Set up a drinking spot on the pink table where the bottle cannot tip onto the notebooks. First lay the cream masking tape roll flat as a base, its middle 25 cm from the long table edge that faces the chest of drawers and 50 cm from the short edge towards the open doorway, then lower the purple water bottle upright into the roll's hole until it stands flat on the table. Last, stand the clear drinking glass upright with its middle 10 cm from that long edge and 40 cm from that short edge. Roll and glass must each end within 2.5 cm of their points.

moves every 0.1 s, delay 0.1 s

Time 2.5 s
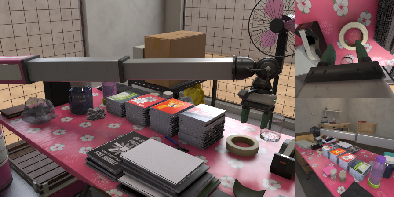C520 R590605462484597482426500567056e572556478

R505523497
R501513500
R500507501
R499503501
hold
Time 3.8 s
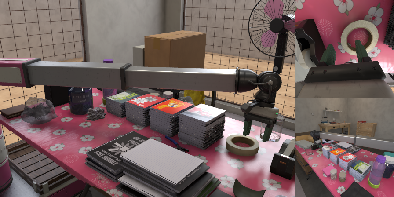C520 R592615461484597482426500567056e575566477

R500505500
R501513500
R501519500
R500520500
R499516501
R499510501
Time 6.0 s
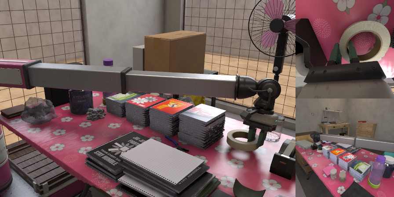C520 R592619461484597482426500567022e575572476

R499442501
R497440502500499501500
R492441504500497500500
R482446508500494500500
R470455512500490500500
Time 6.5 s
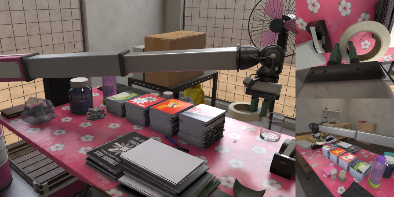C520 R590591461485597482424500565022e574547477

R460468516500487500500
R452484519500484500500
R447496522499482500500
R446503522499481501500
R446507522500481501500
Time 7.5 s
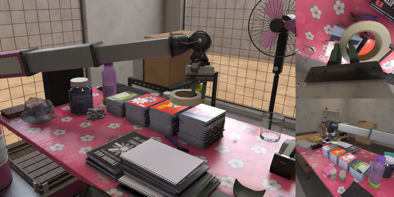C520 R541585479497597476401500512022e521540497

R447507522500482500500
R447507521500482500500
R446507522500482501500
R446507522500482501500
R446507522500482500500
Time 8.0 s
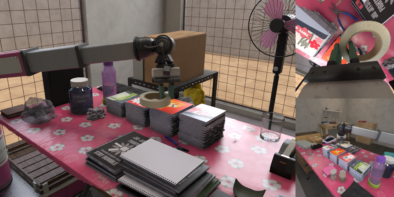C520 R514590490505597476402500479022e490544507

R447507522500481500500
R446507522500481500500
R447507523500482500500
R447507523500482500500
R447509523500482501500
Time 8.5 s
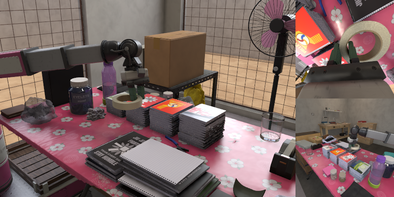C520 R487594500513597479414500449022e459549515

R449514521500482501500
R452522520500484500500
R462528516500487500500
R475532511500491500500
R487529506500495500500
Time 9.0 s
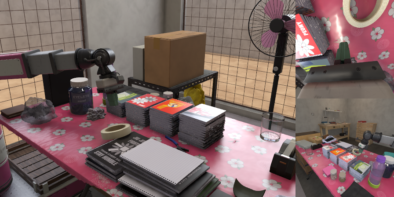C520 R464605509518597483431500428000e432558523

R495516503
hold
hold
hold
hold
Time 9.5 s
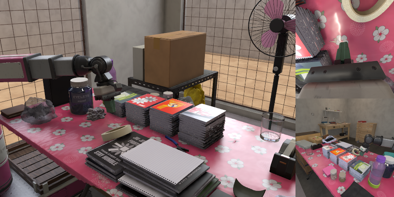C520 R462611510518597484433500426000e428565524

R504499494497500497540
R510499487494500494540
R516499478491500490540
R520499473489500488537
R520498472488500487500
R518498475488500488500
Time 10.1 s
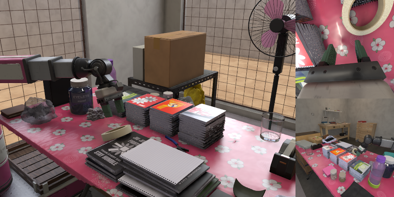C520 R466611503527593476433500426054e429567521

R514498481491500491500
R510499487494500494500
R506498492496500496500
R503498496
R501498498499500499500
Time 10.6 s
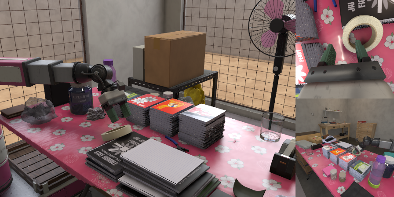C520 R474611493542582462433500426056e429571518

hold
hold
hold
R502505498
R504511494
R505516492
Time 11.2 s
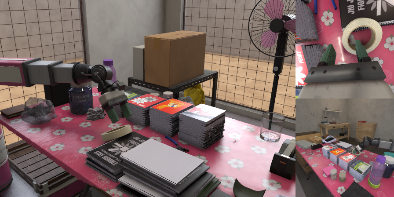C520 R475612492543582461433500426056e430572518

R505517492
R505515494
R504510497
R502506499499500501500
R501503500
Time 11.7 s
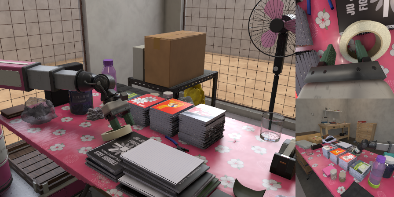C520 R478620488543582461433500426056e432579514

hold
hold
hold
R500498500500500500460
R500498500500500500460
R500499501500500500460
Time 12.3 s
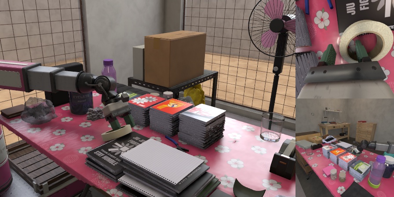C520 R478621488542582461433499426044e433580514

R500499501500500499471
R500499501
hold
R499495502500500500500
R497488503
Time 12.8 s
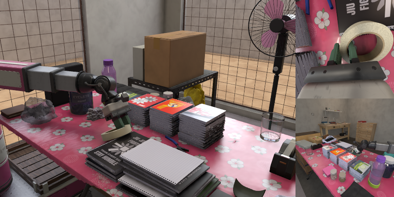C520 R478621488542582461433499426022e433579514

R493481508501500501500
R489480514503500504500
R485484520506500507500
R483493524510500510500
R481501527512500512500
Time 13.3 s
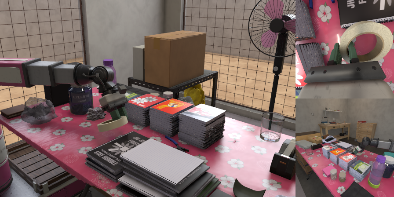C520 R473613494537586466433499426022e431572517

R481504528512500513500
R482504527512500513500
R484504524511500512500
R488503519509500509500
R491501514506500506500
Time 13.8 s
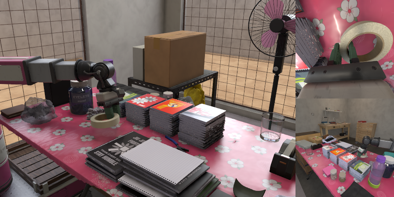C520 R464616506517597484433500426022e431569520

R494500509504500504500
R496500506502500503500
hold
hold
R500498501
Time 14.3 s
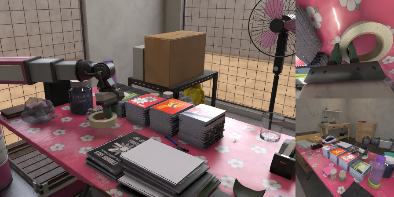C520 R462617510512599489433500426022e432569521

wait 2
R500506500
R500513500
R500519499
R499520499
R499517500
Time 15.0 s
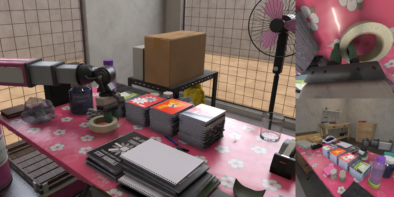C520 R462623509512599489433500426022e432573521

R500511501
R500506501
R500504501
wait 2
R500504501500500499540
R500504501500500499540
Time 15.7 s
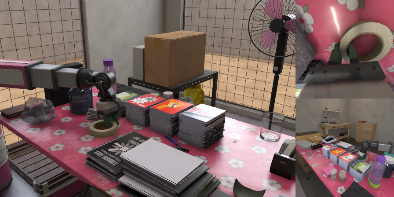C520 R462627509511599490433500426022e432578521

R500504501500500499540
R500504500500500499537
R499501499499500500500
hold
R499496500
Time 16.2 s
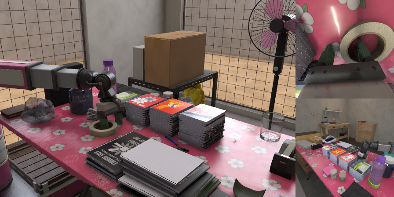C520 R462627510511599489433500426065e432578521

R499487500
R500473501
R500459504
R499450511
R497447519499500499500
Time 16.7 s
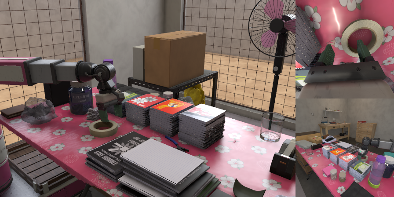C520 R462616510512599489433500426065e432570521

R496449528499500498500
R495451535498500498500
R495455540498500498500
R495458543498500498500
R494460545498500498500
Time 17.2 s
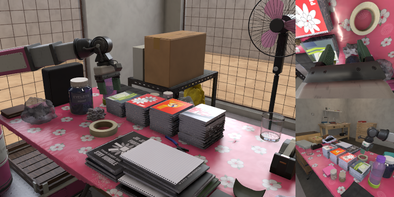C520 R460592525515598487433500426065e428550534

R494462547498500498500
R494464549498500498500
R494466549498500498500
R494467550498500498500
R494468550498500497500
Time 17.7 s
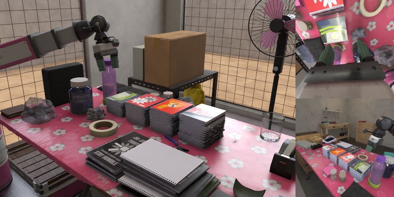C520 R456574549518597483433499426065e424535555

R494471549
R494474548499500498500
R495481543498500498500
R496490535
R497500523499500499500
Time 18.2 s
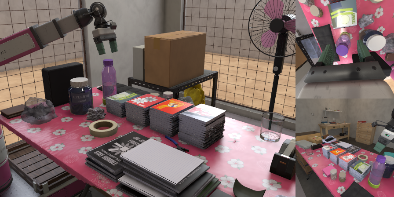C520 R453562570522595480433500426065e419524577

R499508512
R500511504
R500509501
R500504500
hold
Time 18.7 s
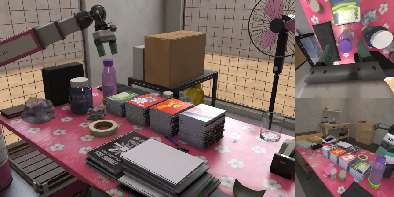C520 R452565576523595479433500426065e418527583

hold
R500499501
hold
hold
hold
R500500500
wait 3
R499506502
R499513503
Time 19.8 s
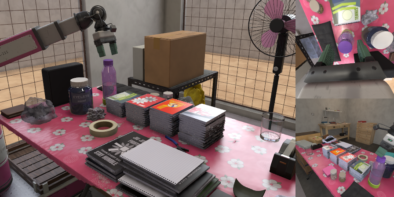C520 R453566576523595479433500426065e418527582

R499519503
R499520502
R499516501
R500511501
R500506501
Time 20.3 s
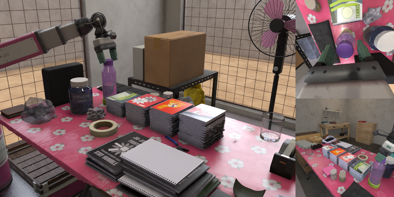C520 R452574577523595479433500426065e417535583

R500503501
R500501500
hold
hold
R500499501
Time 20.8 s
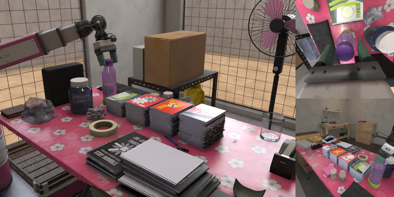C520 R452576577523595479433500426065e417537583

hold
R500499501500500500460
R500499501500500500460
R500499501500500500460
R500499500500500500490
R500494500500500500490
R500485501500500500490
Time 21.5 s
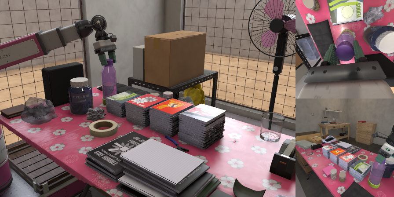C520 R452576577523595479433500426045e417536583

R500473501
R499461501
R499451497
R500444491
R501447481500501500500
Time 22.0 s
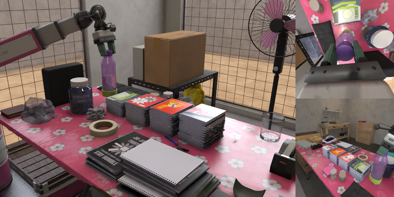C520 R452563577523595479433500426045e418524583

R500457470500502500500
R500472457500503499500
R500486448499504499500
R501498442499504500500
R501506441499504500500
